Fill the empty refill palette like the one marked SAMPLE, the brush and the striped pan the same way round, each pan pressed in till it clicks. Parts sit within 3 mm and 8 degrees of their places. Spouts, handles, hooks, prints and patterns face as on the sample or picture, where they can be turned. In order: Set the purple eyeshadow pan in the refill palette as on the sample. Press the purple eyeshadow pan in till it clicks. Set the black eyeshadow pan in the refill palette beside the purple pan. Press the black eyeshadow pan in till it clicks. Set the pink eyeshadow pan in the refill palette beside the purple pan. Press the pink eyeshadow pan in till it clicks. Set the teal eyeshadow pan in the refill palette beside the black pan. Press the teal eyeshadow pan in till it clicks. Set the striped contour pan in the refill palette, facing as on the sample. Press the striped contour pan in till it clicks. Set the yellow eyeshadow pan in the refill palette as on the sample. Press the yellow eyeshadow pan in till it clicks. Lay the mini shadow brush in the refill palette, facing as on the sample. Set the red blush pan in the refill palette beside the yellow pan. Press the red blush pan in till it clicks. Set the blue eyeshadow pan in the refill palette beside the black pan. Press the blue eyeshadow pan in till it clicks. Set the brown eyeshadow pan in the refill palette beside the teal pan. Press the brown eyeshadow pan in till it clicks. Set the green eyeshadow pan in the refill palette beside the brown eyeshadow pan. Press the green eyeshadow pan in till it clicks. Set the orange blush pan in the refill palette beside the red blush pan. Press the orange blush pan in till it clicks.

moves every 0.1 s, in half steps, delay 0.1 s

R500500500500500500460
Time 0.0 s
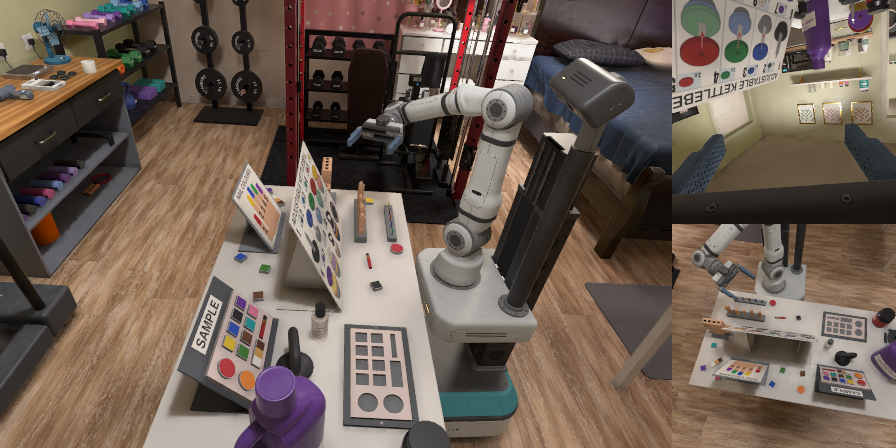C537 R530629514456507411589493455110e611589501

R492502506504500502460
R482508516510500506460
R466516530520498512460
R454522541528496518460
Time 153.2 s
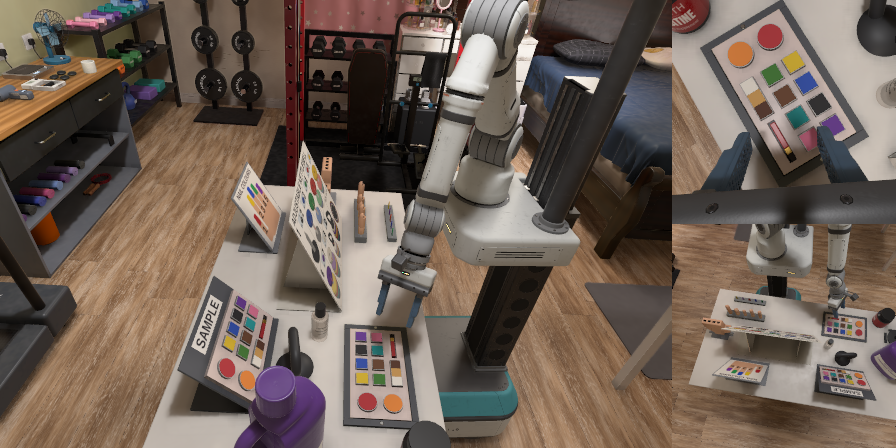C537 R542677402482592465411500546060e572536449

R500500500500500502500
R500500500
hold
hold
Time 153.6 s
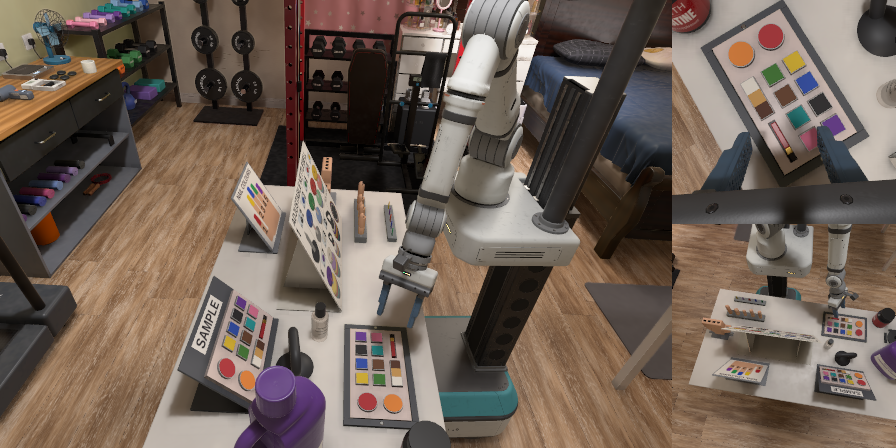C537 R543677402482592465411500546060e573536449

hold
hold
hold
hold
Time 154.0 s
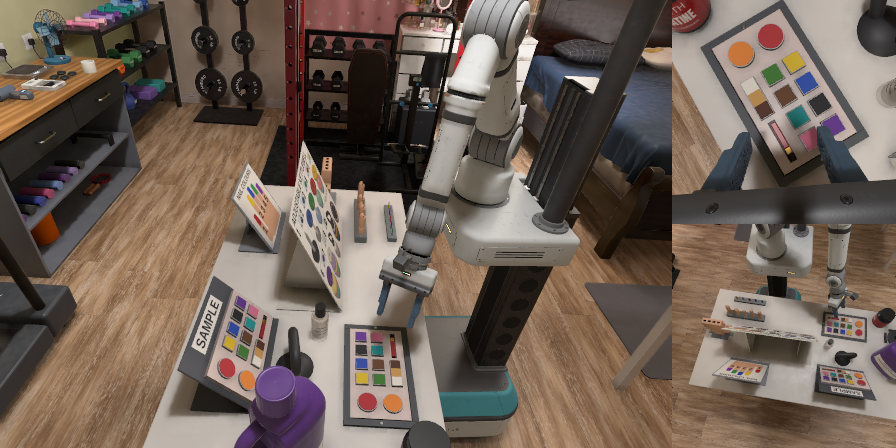C537 R543677402482592465411500546060e573536449

hold
hold
hold
hold
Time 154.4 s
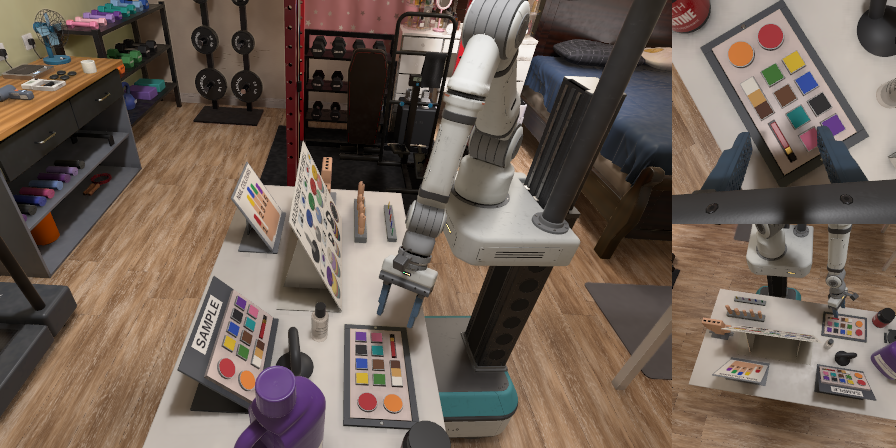C537 R543677402482592465411500546060e573536449

done
